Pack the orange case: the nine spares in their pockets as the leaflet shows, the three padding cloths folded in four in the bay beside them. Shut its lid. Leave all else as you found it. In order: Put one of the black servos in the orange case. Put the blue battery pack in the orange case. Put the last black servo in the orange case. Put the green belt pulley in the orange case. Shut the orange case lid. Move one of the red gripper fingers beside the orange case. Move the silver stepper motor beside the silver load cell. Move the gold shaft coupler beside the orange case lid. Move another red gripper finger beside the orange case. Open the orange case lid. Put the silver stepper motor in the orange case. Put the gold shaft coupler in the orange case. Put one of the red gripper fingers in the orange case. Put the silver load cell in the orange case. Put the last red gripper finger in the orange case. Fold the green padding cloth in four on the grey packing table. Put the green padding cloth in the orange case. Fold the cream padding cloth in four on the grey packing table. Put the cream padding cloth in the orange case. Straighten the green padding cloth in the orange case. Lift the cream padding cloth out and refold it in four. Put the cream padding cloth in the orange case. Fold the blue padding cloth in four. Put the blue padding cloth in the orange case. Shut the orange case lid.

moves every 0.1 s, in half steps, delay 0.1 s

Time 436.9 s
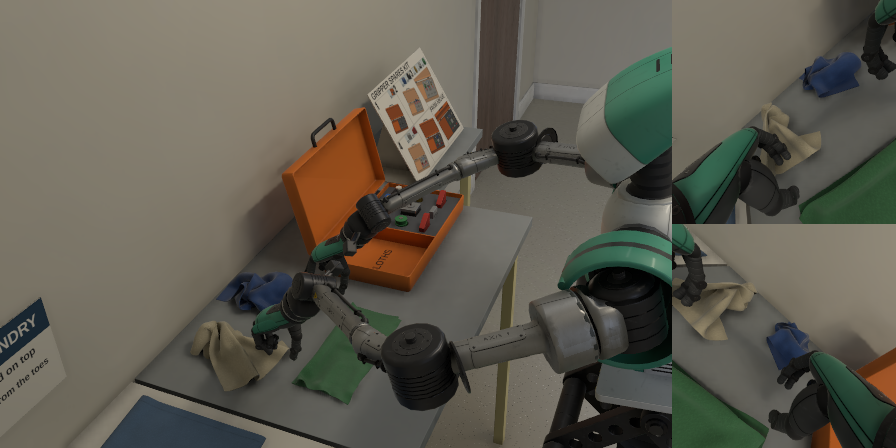C531 R480744592501600500406501534037t515521624i523572625m506573625r490540566l478539559e582673609 L455744541500600500586500450037t515479624i524427625m507428625r490460566l479461560e516681455

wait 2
R501498497500496500500t500495500i500506500m500506500e501492502 L506498498500504500500t500505500i500494500m500494500e498492494
R502498495500488500500t500493500i500508500m500508500 L513498495500510500500t500507500i500492500m500492500
R504496492500480500500 L525496492500520500500t500507500
R505496490500472500500 L534498488500528500500
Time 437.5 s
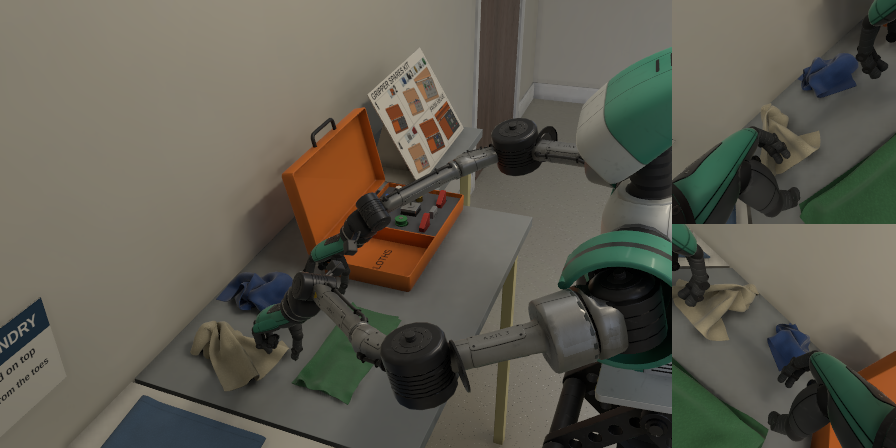C531 R480744592501600500405501531045t515517624i523577625m506577625r490540566l478539559e582672609 L456744541500600500585500447045t515483624i524423626m507423625r490460566l479461560e516680454

R505494490500466500500 L537496485500534500500
R507494489500464500500 L539496484500536500500
R507494489498464501500 L542496486500538500500
R506494487498464501500 L542496486500536500500
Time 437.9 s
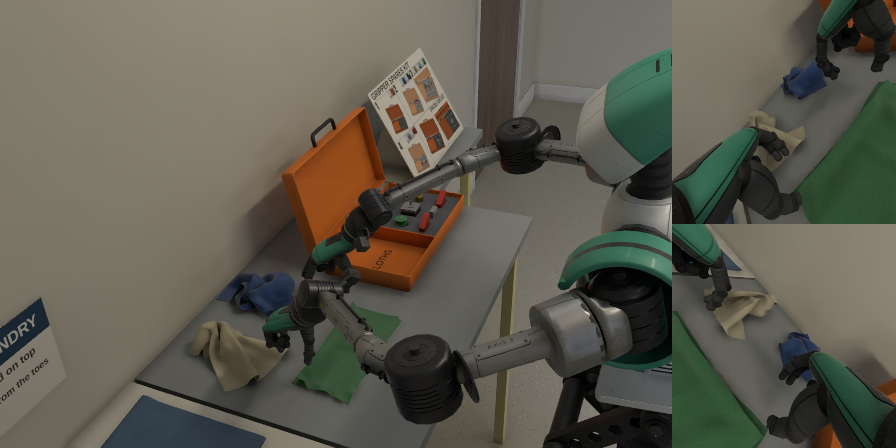C531 R481743590501600500400501509051t515514624i523580625m506580625r490540566l478539559e584673611 L463743538499600500571500430052t515487624i524420625m507420625r490460566l479461560e517680446

R505494490500464500500 L542496486501536497500
R504494488500464500500 L542496486501536497500
R504496488500464500500e502504499 L540496486500538500500e506492475
R506496487500464500500e499506498 L540498488500538500500e506492479
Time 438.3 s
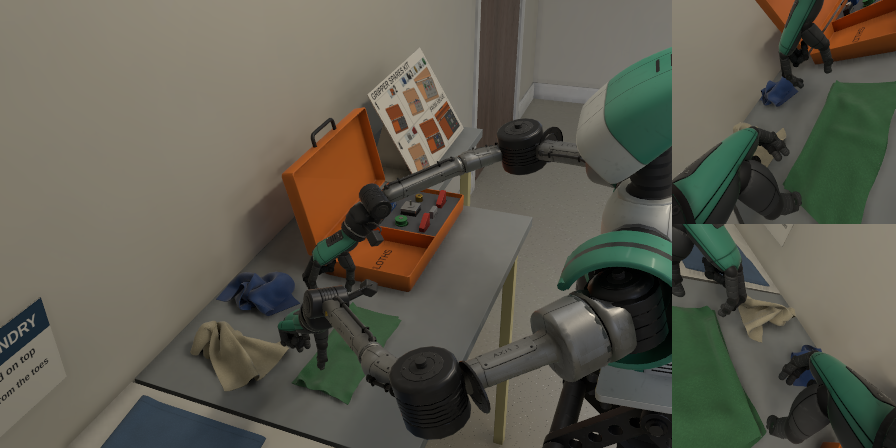C531 R482742587501600500401501484051t515514624i523580625m506580625r490540566l478539559e585674612 L471742535500600500551500414052t515487624i524420625m507420625r490460566l479461560e519679439

R505496484500464500500e498510494 L535498492499536498500
R506498481498464501500e495514491 L533498497499536498500
R505498477498462501500 L528498503499536498500
R506500479500462500500 L528498507502536499500
